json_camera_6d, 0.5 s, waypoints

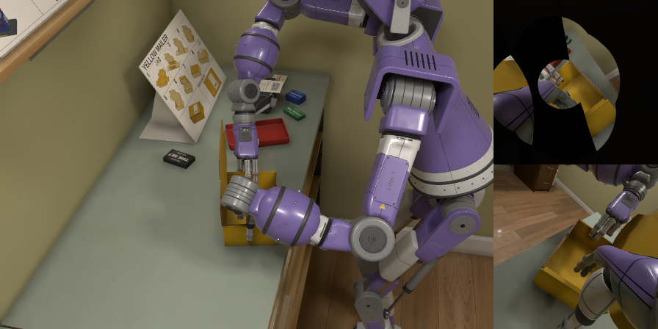R 13 18 1660, 3 74 67, 0 67 -74, 88, tips 15 -4 125, 24 99 126, 6 99 125, -10 40 68. L 10 156 1482, 0 79 62, -9 62 -78, 54, tips 15 -13 124, 24 -81 125, 6 -81 126, -10 -40 71. Base. Camera 1921, -4 -79 -61
{"right": {"position": [0.013, 0.018, 1.660], "rotation": [0.999, -0.024, -0.023, -0.001, 0.669, -0.744], "gripper": 0.088, "thumb": [0.015, -0.004, 0.125], "index": [0.024, 0.099, 0.126], "middle": [0.006, 0.099, 0.125], "ring": [-0.010, 0.040, 0.068]}, "left": {"position": [0.010, 0.156, 1.482], "rotation": [0.996, 0.061, -0.072, -0.094, 0.616, -0.782], "gripper": 0.054, "thumb": [0.015, -0.013, 0.124], "index": [0.024, -0.081, 0.125], "middle": [0.006, -0.081, 0.126], "ring": [-0.010, -0.040, 0.071]}, "base": [0.000, 0.000, 0.000]}

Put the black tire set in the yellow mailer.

{"right": {"position": [0.021, -0.077, 1.700], "rotation": [0.999, -0.020, -0.030, -0.009, 0.668, -0.744], "gripper": 0.088, "thumb": [0.015, -0.003, 0.124], "index": [0.024, 0.098, 0.126], "middle": [0.006, 0.098, 0.125], "ring": [-0.010, 0.040, 0.067]}, "left": {"position": [0.078, 0.157, 1.395], "rotation": [0.986, -0.121, 0.116, 0.166, 0.602, -0.781], "gripper": 0.054, "thumb": [0.015, -0.013, 0.125], "index": [0.024, -0.081, 0.125], "middle": [0.006, -0.081, 0.126], "ring": [-0.010, -0.040, 0.066]}, "base": [0.000, 0.000, 0.000]}
